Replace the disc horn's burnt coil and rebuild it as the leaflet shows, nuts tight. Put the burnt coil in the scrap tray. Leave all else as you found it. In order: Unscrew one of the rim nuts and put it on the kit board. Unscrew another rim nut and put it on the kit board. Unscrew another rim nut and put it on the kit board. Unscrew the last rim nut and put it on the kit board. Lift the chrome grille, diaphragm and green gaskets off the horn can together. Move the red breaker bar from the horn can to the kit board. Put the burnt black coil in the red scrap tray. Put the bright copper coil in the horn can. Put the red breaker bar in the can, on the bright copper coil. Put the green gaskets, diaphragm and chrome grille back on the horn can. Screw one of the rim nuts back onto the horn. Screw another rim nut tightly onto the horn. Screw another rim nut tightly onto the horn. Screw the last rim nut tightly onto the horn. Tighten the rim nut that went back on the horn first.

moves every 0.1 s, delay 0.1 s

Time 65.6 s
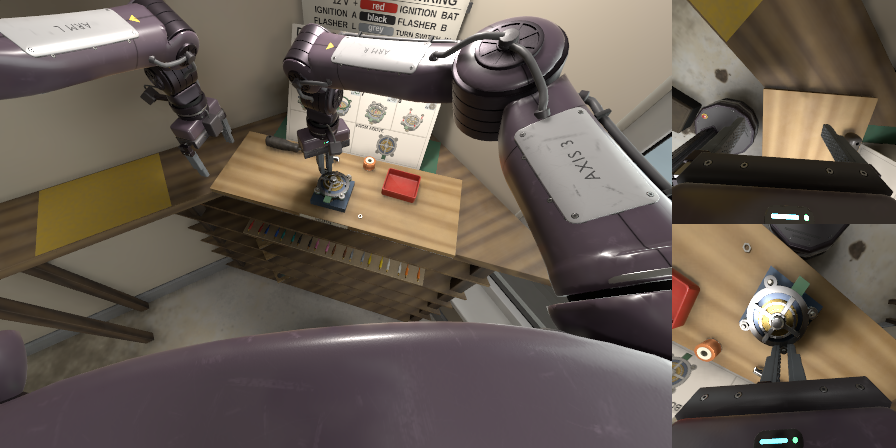C560 R493631368500600500408500462009e544541316 L426622370500600500531500595110e413530299

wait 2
R502500498500478500500
R502500498500455500500
R502500499500448500500e491488497
R502500499500448500500
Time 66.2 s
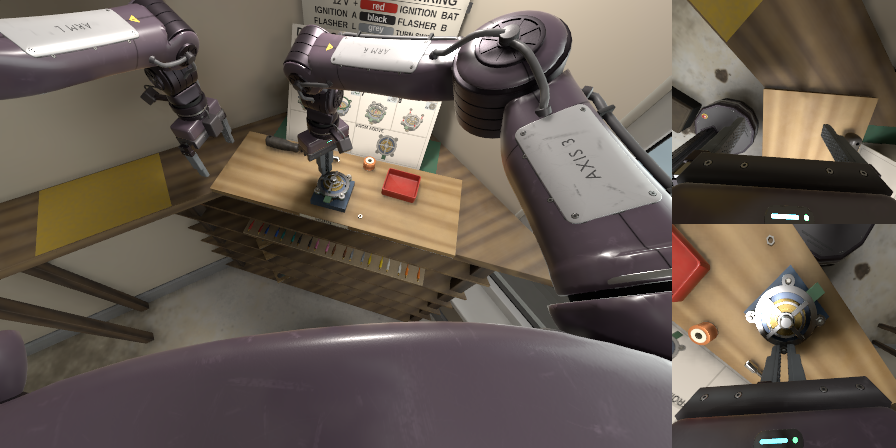C560 R493631368500600500432500426009e543538316 L426622370500600500531500595110e413530299

R502500499501447500500
R502500498501447500500e494495498
R502500499501448499500e494501499
R502500499501448499500e495504500
